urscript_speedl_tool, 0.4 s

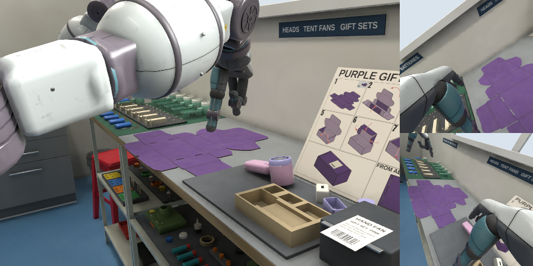R 47 179 794, -17 98 10, 45 -1 89, 85, tips 21 -14 152, 22 129 153, 8 55 93. L -216 119 1351, 0 100 0, -88 0 -47, 85, tips 22 14 152, 22 -129 153, 9 -54 93. Base. Camera 368, -1 26 97, 100 6 0

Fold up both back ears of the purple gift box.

speedl(in_tool([0.034, 0.183, 0.077, 0.04, -0.02, -0.64]), a=5) # right
rq_move(72) # right
set_thumb([0.000, 0.000, 0.000]) # right
set_index([0.000, 0.000, 0.000]) # right
set_middle([0.000, 0.000, 0.000]) # right
speedl(in_tool([0.000, 0.000, 0.000, 0.00, 0.00, 0.00]), a=5) # left
rq_move(72) # left
set_thumb([0.000, 0.000, 0.000]) # left
set_index([0.000, 0.000, 0.000]) # left
set_middle([0.000, 0.000, 0.000]) # left
set_base([0.000, 0.000, 0.000])
